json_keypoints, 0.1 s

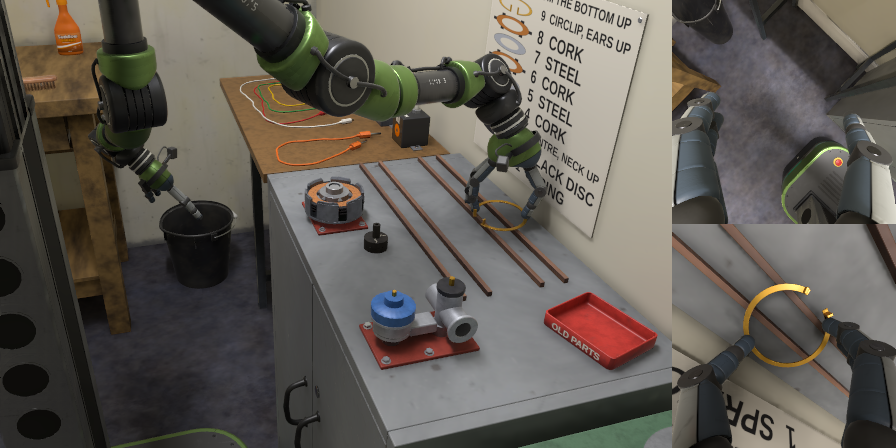R 709 -37 939, -1 0 -100, -77 64 1, 81, tips 0 -41 146, 12 49 149, -12 66 146. L 146 509 738, 33 33 -88, 63 -77 -5, 126, tips 0 75 145, 12 -74 147, -12 -74 147. Base. Camera 101 -938 1500, 26 82 -50, 96 -29 2
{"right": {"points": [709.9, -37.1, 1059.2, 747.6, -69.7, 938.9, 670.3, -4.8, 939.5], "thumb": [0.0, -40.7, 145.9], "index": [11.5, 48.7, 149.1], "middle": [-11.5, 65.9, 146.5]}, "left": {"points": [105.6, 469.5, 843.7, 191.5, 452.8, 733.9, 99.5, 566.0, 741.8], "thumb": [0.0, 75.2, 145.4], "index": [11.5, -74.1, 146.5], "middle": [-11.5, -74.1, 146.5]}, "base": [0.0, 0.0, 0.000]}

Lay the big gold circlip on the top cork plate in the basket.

{"right": {"points": [687.3, -29.3, 1109.2, 719.6, -55.9, 988.8, 653.3, -1.2, 989.6], "thumb": [0.0, -27.2, 144.5], "index": [11.5, 28.8, 148.2], "middle": [-11.5, 66.3, 146.8]}, "left": {"points": [105.3, 469.4, 843.8, 191.3, 452.6, 734.1, 99.3, 565.8, 741.9]}, "base": [0.1, 0.0, 0.000]}
